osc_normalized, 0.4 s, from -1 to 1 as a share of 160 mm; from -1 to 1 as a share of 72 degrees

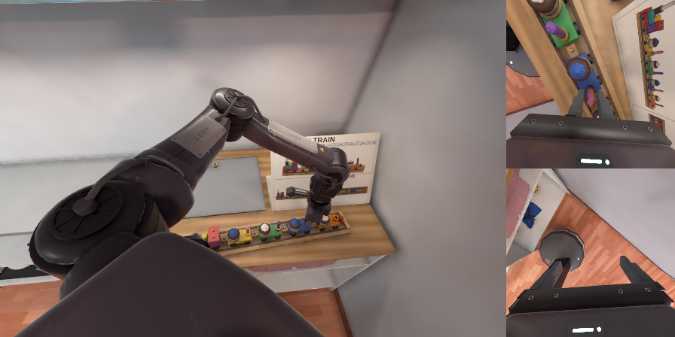R 264 -362 272, 0 0 -100, 0 -100 0, 110. L 492 126 76, 0 0 -100, 92 39 0, 24. Base. Head 42 48. Camera 113 52 721, 49 45 -74, 67 -74 0

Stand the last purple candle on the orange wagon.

[0.000, 0.000, 0.000, 0.000, 0.000, 0.000, -1.00, 0.002, -0.001, 0.118, 0.000, 0.000, 0.000, 0.56, 0.000, 0.000, 0.000, 0.000, 0.000]
